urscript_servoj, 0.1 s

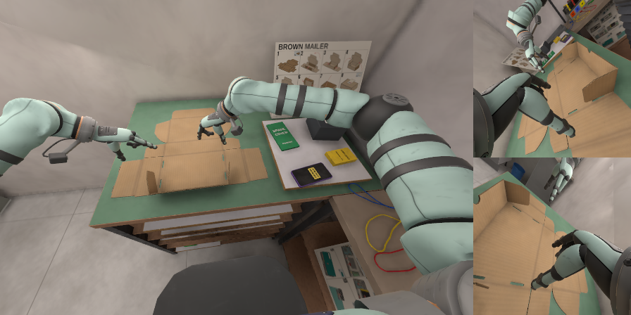R joints 88 43 -74 90 104 -56 11, 538 12 102, 1 2 -100, 36 93 2, 53, tips 13 -4 105, 14 84 105, 4 40 79. L joints 48 70 -31 99 134 -75 -29, 499 235 112, 4 -18 -98, -22 96 -18, 60, tips 13 10 103, 13 -89 104, 5 -37 63. Torso joints 210. Base. Head -8 44. Camera 160 -10 503, 59 -10 -80, -14 -99 2
servoj([1.5408, 0.7452, -1.2859, 1.5793, 1.8234, -0.9778, 0.1873]) # right
rq_move(87) # right
set_thumb([0.013, -0.004, 0.105]) # right
set_index([0.014, 0.084, 0.105]) # right
set_middle([0.004, 0.040, 0.079]) # right
servoj([0.8313, 1.2214, -0.5491, 1.7319, 2.3319, -1.3168, -0.5017]) # left
rq_move(64) # left
set_thumb([0.013, 0.010, 0.103]) # left
set_index([0.013, -0.089, 0.104]) # left
set_middle([0.005, -0.037, 0.063]) # left
set_torso([0.210])
set_base([0.000, 0.000, 0.0000])
set_head([-0.1381, 0.7665])

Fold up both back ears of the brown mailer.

rq_move(61) # right
set_thumb([0.013, -0.011, 0.103]) # right
set_index([0.013, 0.088, 0.104]) # right
set_middle([0.005, 0.036, 0.066]) # right
set_head([-0.1364, 0.7671])
